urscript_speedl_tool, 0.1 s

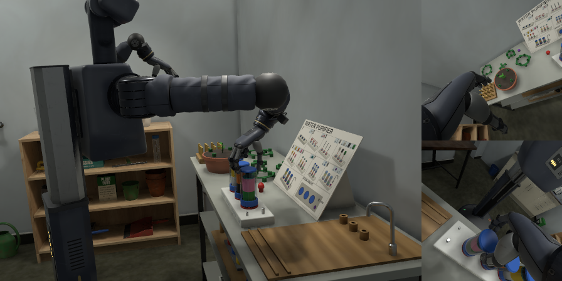R 107 337 1174, -1 100 1, -96 0 -27, 59, tips 15 9 124, 24 83 125, 6 84 125, -10 40 66, -21 39 59. L -211 75 1644, 0 100 0, -94 0 -35, 96, tips 15 12 123, 21 -106 124, 4 -106 125, -13 -107 122, -28 -104 102. Base. Camera 502, -1 20 98, 100 5 0

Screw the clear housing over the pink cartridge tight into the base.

speedl(in_tool([0.006, 0.001, 0.001, -0.02, 0.00, -1.98]), a=5) # right
rq_move(98) # right
set_thumb([0.000, 0.000, 0.000]) # right
set_index([0.000, 0.000, 0.000]) # right
set_middle([0.000, 0.000, 0.000]) # right
set_ring([0.000, 0.000, 0.000]) # right
set_little([0.000, 0.000, 0.000]) # right
speedl(in_tool([0.000, 0.000, 0.000, 0.00, 0.00, 0.00]), a=5) # left
rq_move(0) # left
set_thumb([0.000, 0.000, 0.000]) # left
set_index([0.000, 0.000, 0.000]) # left
set_middle([0.000, 0.000, 0.000]) # left
set_ring([0.000, 0.000, 0.000]) # left
set_little([0.000, 0.000, 0.000]) # left
set_base([0.000, 0.000, 0.00])
